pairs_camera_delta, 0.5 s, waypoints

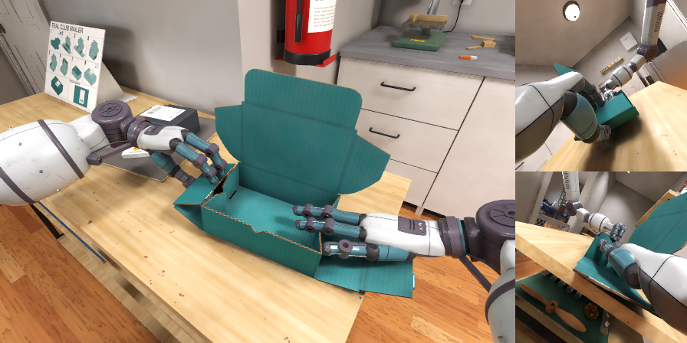R 169 173 521, -44 61 66, -81 -58 0, 35, tips 72 128 92, 38 176 120, 6 190 125. L -111 20 567, 67 72 20, -62 38 68, 48, tips 21 -25 153, 30 -91 154, 6 -95 155. Base. Camera 441, -3 -79 -62

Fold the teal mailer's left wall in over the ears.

R: position x=+0 y=+10 z=+5 rotation rx=-1.2 ry=+1.1 rz=-1.4 grip=-15 thumb thumb_x=+0 thumb_y=+0 thumb_z=+0 index index_x=+0 index_y=-7 index_z=+7 middle middle_x=-2 middle_y=-4 middle_z=+5 | L: position x=+1 y=+7 z=+6 rotation rx=-0.3 ry=+0.1 rz=-0.3 grip=-1 thumb thumb_x=+0 thumb_y=+1 thumb_z=+0 index index_x=+0 index_y=+0 index_z=+0 middle middle_x=+0 middle_y=+0 middle_z=+0 | base forward=+0 left=+0 turn_left=+0.0
